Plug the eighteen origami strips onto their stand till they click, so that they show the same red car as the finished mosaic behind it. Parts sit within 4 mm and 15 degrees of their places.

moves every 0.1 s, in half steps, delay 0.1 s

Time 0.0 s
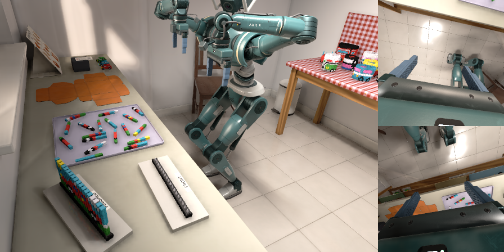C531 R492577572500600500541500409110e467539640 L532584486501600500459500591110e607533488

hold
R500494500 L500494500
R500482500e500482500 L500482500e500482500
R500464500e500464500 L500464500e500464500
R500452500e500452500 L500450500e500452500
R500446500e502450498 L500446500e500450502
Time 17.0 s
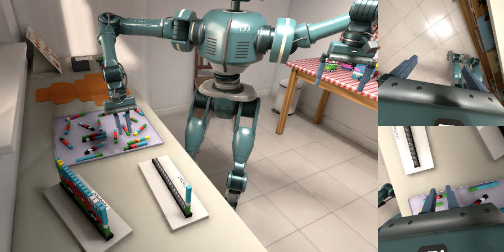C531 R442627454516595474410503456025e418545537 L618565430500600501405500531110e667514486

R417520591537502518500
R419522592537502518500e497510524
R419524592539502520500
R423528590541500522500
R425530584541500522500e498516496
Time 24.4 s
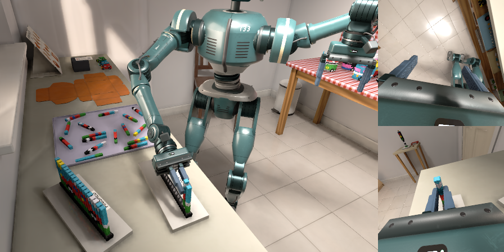C531 R504628378543533416411500454013e456579488 L618565430500600501405500531110e667514486

R502518500498500500500
R500512500
R500508500
hold
hold
R500506500500500500511
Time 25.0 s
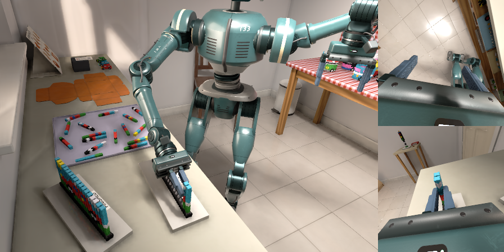C531 R504630378544532416411500454013e457580488 L618565430500600500405500531110e667514486

R500504500
R500502498
R498492502
R487488521
R474486543
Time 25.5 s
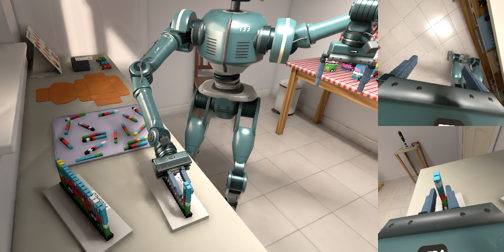C531 R504629379544532416411500454024e455581490 L618565430500600501405500531110e667514486

R452482567500500506500
R439480585501498514500
R429484596503496526500e415492591
R428488598504494538500
R428492598506492544500
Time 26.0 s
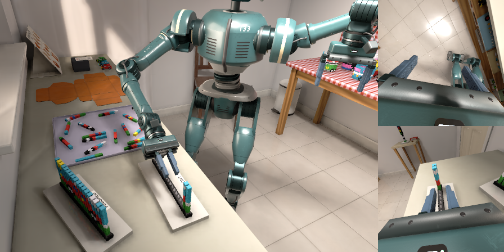C531 R489625399540538417413488453024e434582512 L618565430500600501405500531110e667514486

R430496598505490548500
R428498600507488548500
R428500600510488545500e452428569
R430502602510486543500
R430504604510484543500
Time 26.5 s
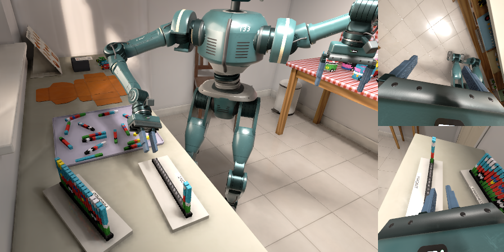C531 R471623425527557422429457444024e421567532 L618565430500600501405500531110e667514486

R432506604512484541500
R432506606514484539500
R434508606514484537500
R434510608514482537500
R436512609516480537500
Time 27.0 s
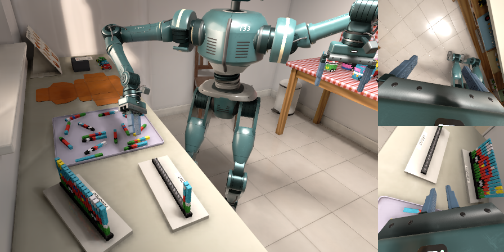C531 R455624449516570431454443432024e417557551 L618565430500600501405500531110e667514486

R438512609516480535500
R438512609518480535500
R440514609518478535500
R442514607520476535500e529478584
R444516609520476533500e534480578
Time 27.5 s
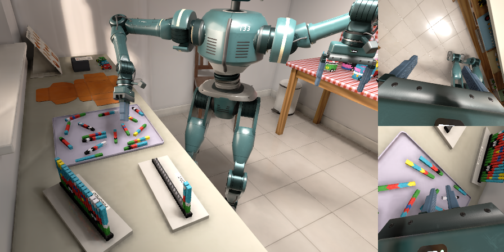C531 R436627481501583445490445417024e423548580 L618565430500600501405500531110e667514486

R446516607522476531500e536476568
R448518607524474533500e535472558
R450522605528470534500e531474546
R450522603528470532500e530470540
R452526601532468532500e523474525
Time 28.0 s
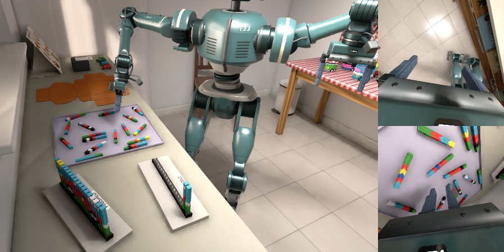C531 R423632509486591462525466409024e432541595 L618565430500600501405500531110e667514486

R457528596534468530500e515474517
R461532588531470526500e510480509
R462536578525476519500e506488504
R471538554515486511500
R478534531508494504500
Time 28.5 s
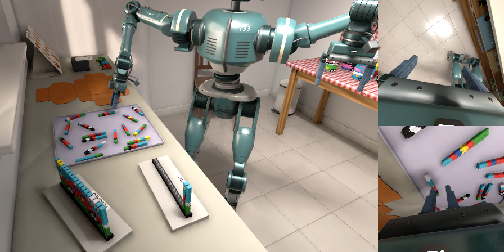C531 R412640532472594480552497415024e434537597 L618565430500600501405500531110e667514486

R489522511
hold
hold
hold
hold
hold
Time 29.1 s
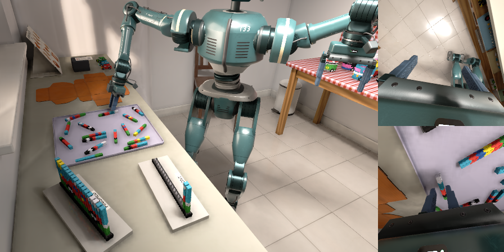C531 R410644534472594481554499416024e433538596 L618565430500600501405500531110e667514486

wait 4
R494514496500496502500
R488526491500494502500
R488528491500494500500
R492520494
R498512498
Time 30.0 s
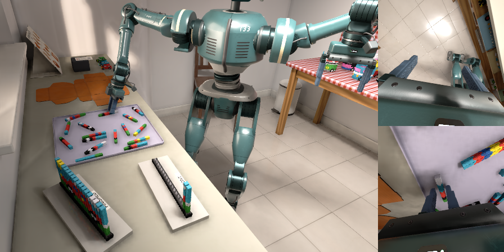C531 R408648533472594480557500418024e430540592 L618565430500600501405500531110e667514486

R498506498
hold
hold
R500500500
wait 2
R500500500500500500485
hold
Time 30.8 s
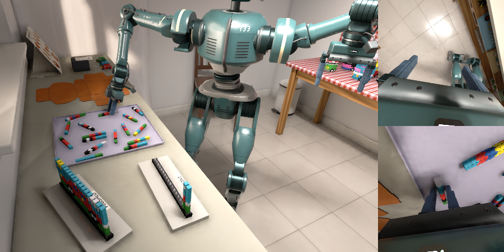C531 R408650532472594480557500418024e430541592 L618565430500600501405500531110e667514486

hold
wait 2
R500500500500500500495
R502490496
R507468486
R516452467496504498500
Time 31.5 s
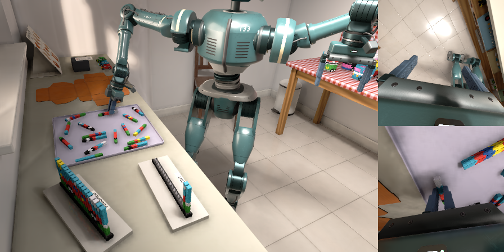C531 R408648532472594480557500418013e430541592 L618565430500600501405500531110e667514486

R527444439488512491500
R537448420481520485500
R543454410473528476500e496520500
R545464408470532472500e490524491
R549468407468532470500e485522479
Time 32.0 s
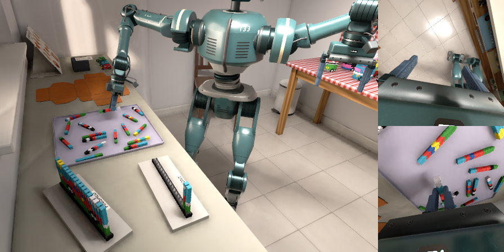C531 R417634511481593468537477410013e430542592 L618565430500600501405500531110e667514486

R553474405472530470500e478522469
R555476405474528470500
R558478403476528469500
R560478401478526467500
R562480403480526467500
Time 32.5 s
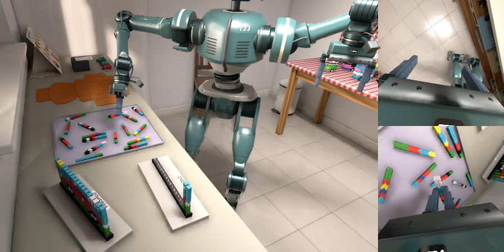C531 R433628486496587450503450413013e423548580 L618565430500600501405500531110e667514486

R564482403480524467500
R565486404482524467500
R568486402482522467500
R569486404484522465500
R569488406486522463500
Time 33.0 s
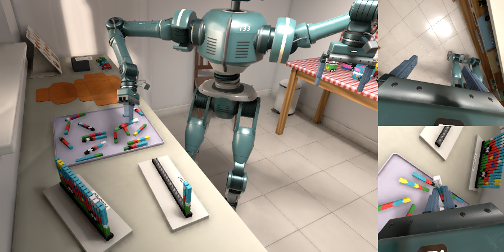C531 R450624461509577437469442425013e417554560 L618565430500600501405500531110e667514486

R571490406486520463500
R573492406486520463500e503532410
R573492410488518461500e509532414
R575492410488518459500
R575494412490516457500
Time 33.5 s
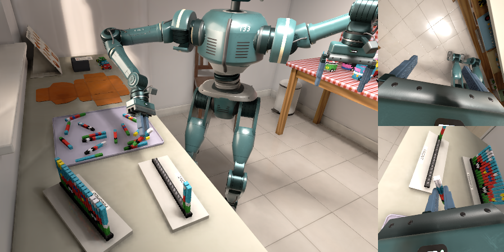C531 R470622436522564426438451439013e419563537 L618565430500600501405500531110e667514486

R575498412490516457500
R575498414490516455500
R575500416493514454500
R575502418493512452500
R573504418495512450500e569590454
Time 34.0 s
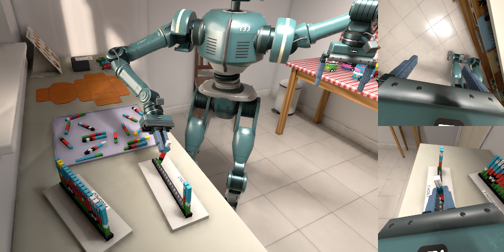C531 R490621414536546419416478450013e430580519 L618565430500600500405500531110e667514486

R571508420496510456500
R564510423496506466500
R556512433497504480500
R539512448
R520508467
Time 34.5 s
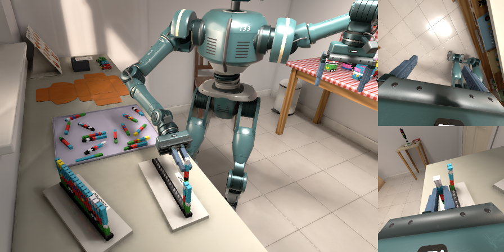C531 R506624397542534416411500455013e444593509 L618565430500600501405500531110e667514486

R505504486500500500500
hold
hold
hold
hold
R489504483
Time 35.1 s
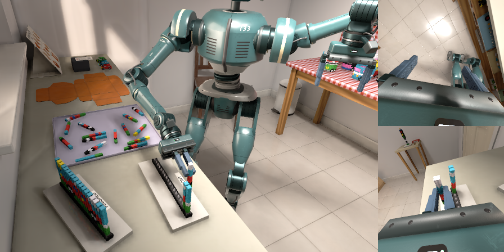C531 R507625394542534416411500455013e448593505 L618565430500600501405500531110e667514486

R478506465498498500500
R474504456
R480502463498500498500
R490502469
R493502476498500500500
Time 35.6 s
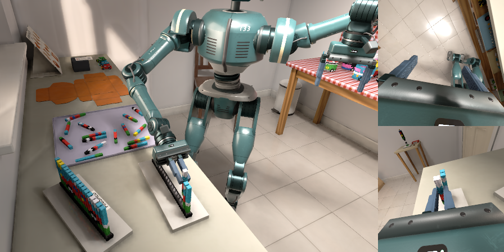C531 R503626386543533416411500454013e449583496 L618565430500600501405500531110e667514486

R499500482
R501502490
R500504494
R500508498
R500512500
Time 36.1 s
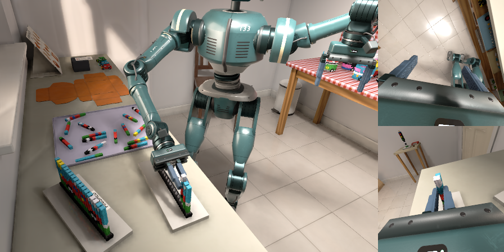C531 R502626382543532416411500454013e451581493 L618565430500600501405500531110e667514486

R500518500
R500518500
R500518500
R500512500
hold
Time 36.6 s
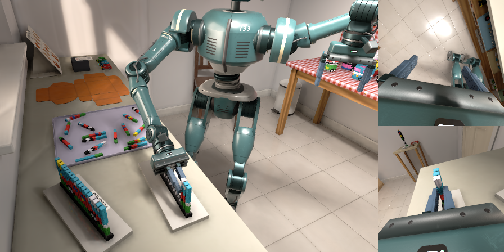C531 R502630382544532416411500454014e453582492 L618565430500600501405500531110e667514486

hold
R498506500500500500511
R500504500
R500500500
R500494504
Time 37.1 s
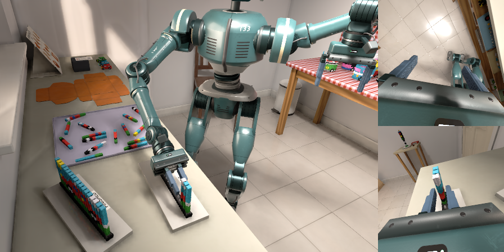C531 R503630382544532416411500454024e453582492 L618565430500600501405500531110e667514486

R489488519
R476484539500500502500
R454478562499498512500
R442478575499494524500
R438480577500492540500e426466564
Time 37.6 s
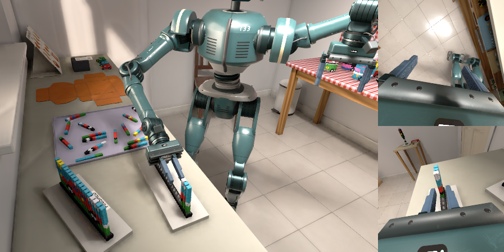C531 R494626394542535416412492453024e441584505 L618565430500600501405500531110e667514486

R440486571501488552500e435448550
R438490567501484558500e444434539
R436496567503482560500e450426537
R434498566503480558500
R434500566505478556500
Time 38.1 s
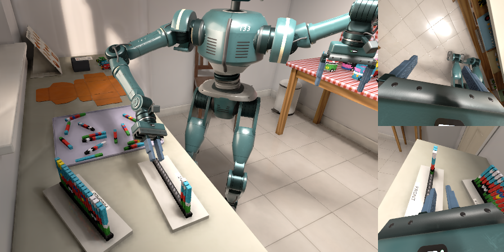C531 R477624412530554421434452442024e426568517 L618565430500600501405500531110e667514486

R430502566507476554500
R428504568509476555500
R430508566511474553500e482430529
R430508566511472551500
R428508564513470551500e488454539 Le500500500
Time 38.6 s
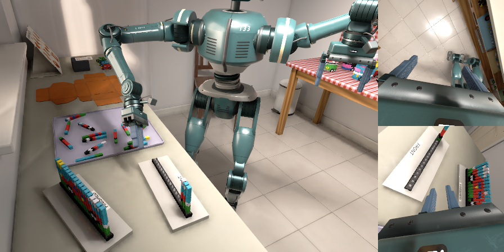C531 R459625429517571431478435428024e420550526 L618565430500600501405500531110e667514486

R428512564515468549500e487480549
R430514562517466547500e489492551
R430516562517464547500e491498548
R433516558520464545500e491502546
R433518556522462543500
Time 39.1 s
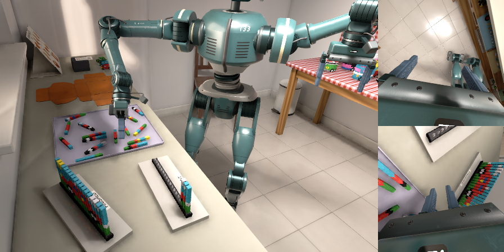C531 R442628444504583444523444420024e417548537 L618565430500600501405500531110e667514486

R435522554524460543500
R437522551524458543500e497504520
R439524547526456542500e499506512
R444528543530456538500e500504502
R448532535528460532500e498506494
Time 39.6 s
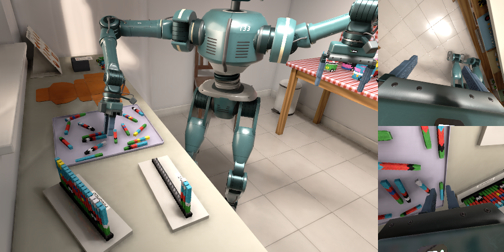C531 R424634458487592463570482431024e417548543 L618565430500600500405500531110e667514486

R452536529525464527500e502510492
R461538518515478517500e503512490
R473536509
R488524501502498502500
hold
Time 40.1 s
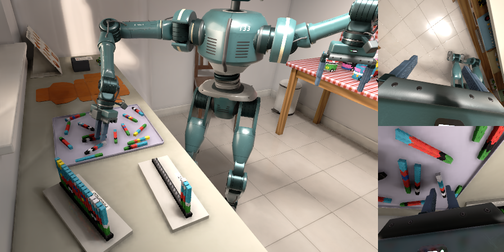C531 R416643463480594472582500443024e417551541 L618565430500600500405500531110e667514486

R500500500500500500500
hold
hold
hold
R495518490500502500500
R491534483
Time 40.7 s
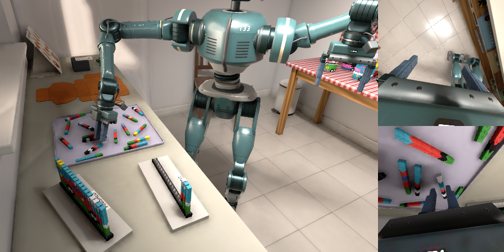C531 R415643462480594472582500443024e417552540 L618565430500600501405500531110e667514486

R493534486
R496522492
R498512496
R498506498
hold
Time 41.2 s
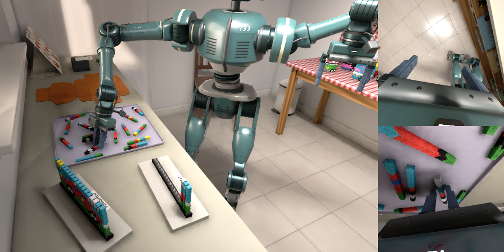C531 R414650460480594472582500443024e418554536 L618565430500600501405500531110e667514486

R500502500
hold
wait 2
R500500500500500500485
hold
hold
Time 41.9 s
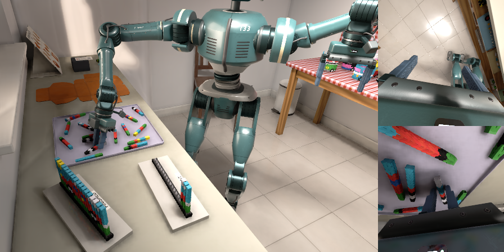C531 R414650460480594472582500443019e418554535 L618565430500600501405500531110e667514486

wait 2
R500500500500500500495
R504486498
R510464495
R525446485494508494500
R546438473485522483500
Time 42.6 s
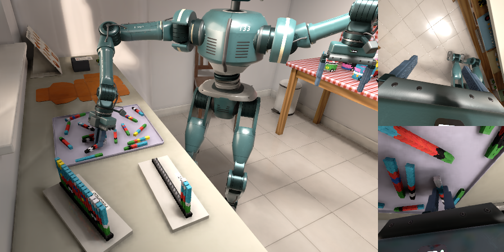C531 R415647459480594472582500443013e418553536 L618565430500600501405500531110e667514486

R558442465475536475500
R562450461472542466500
R566462462470544460500
R570466458472546458500e500502498
R575470454474544456500e501500490
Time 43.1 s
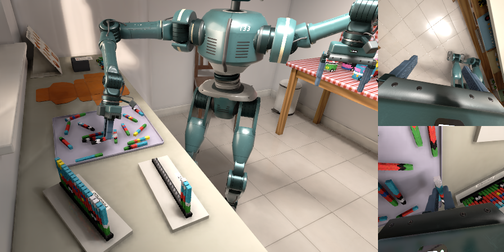C531 R431632450493589456553465422013e417551540 L618565430500600501405500531110e667514486

R579470450477542455500
R579474452479540453500
R581478450481540451500
R583482449483538449500
R585482447485536449500
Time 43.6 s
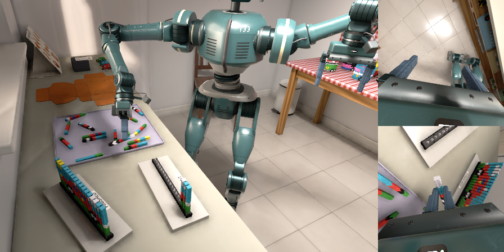C531 R450626438508580440507440421013e418554535 L618565430500600501405500531110e667514486

R583484447485534447500
R583486447487534445500
R583490447489532443500
R581490446491528443500
R579494446491526439500
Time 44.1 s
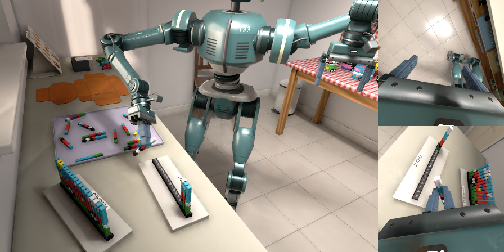C531 R474622423524563426449443435013e423568524 L618565430500600501405500531110e667514486

R577496446493526438500e538570468
R573498446495524438500
R569500446498520436500
R567506446499516440500
R565508442499512448500
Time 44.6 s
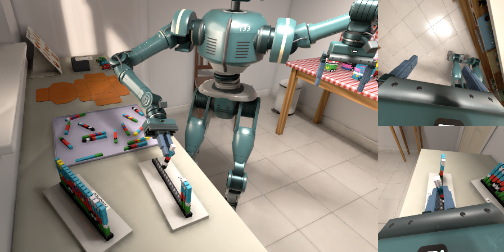C531 R494621409538543418415481451013e435587516 L618565430500600501405500531110e667514486

R557510443500508464500
R541514452501504482500
R524510469
R509504486
hold
